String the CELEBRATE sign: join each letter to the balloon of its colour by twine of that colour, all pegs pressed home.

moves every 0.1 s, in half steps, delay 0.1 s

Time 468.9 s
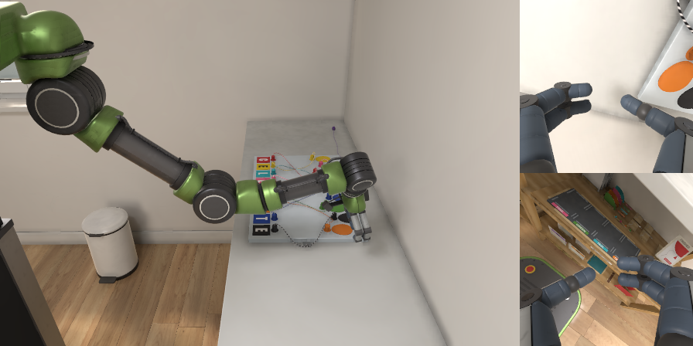C529 R431705350575564518555455429025t500479630i512521631m488521630e326617315 L564666457515599493495508600034t500526630i512475631m488475631e471619440

L515502489517520510500
L508500495512512505500
hold
hold
hold
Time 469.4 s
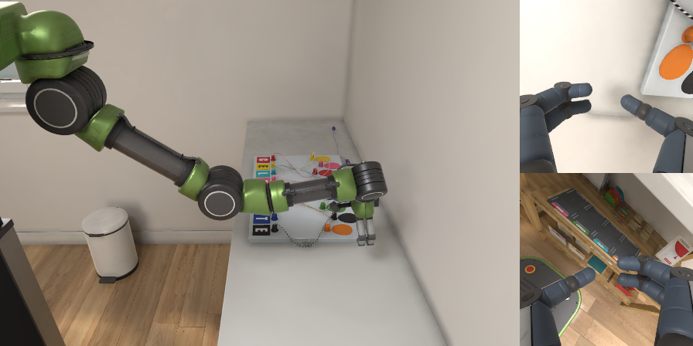C529 R431705350575564518555455429025t500479630i512521631m488521630e326617315 L566667456511599500504500600034t500526630i512475631m488475631e474616438

hold
B500501500
B501506500
B502514500
L498500504 B503522500
B503530500
B504537500
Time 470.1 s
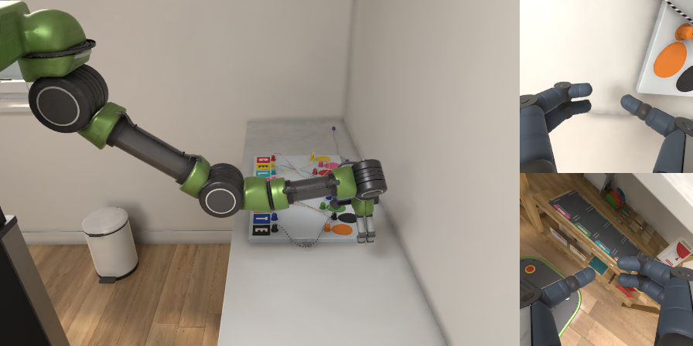C529 R432705354575564519555456429025t500479630i512521631m488521630e326617320 L567666460511599500504499600034t500526630i512475631m488475631e474616443

B506543500
B507549500
B507554500
B507559499
B508564500
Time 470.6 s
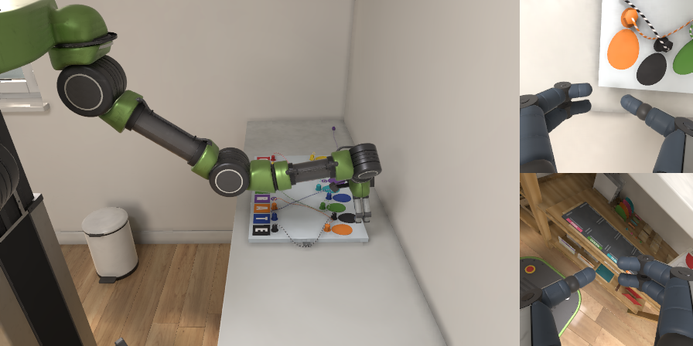C529 R436705380575564518555456429025t500479630i512521631m488521630e331617349 L571667486511599500503500600034t500526630i512475631m488475631e479616471

B509568500
B509571500
B509572499
B509574500
B510574500
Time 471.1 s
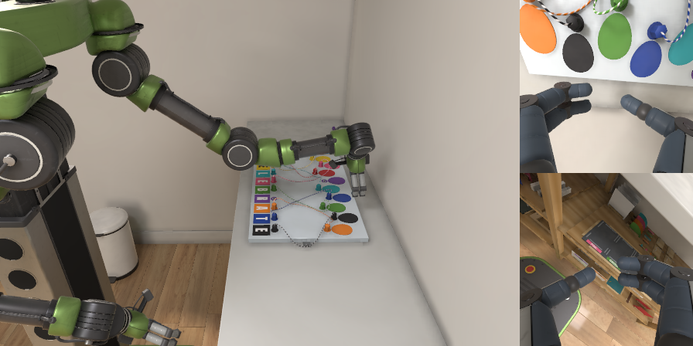C529 R441705413575564518555456429025t500479630i512521631m488521630e335617378 L576667518511599500504500600034t500526630i512475631m488475631e483616500

B510574500
B509573500
B508572500
B508569500
B509566500
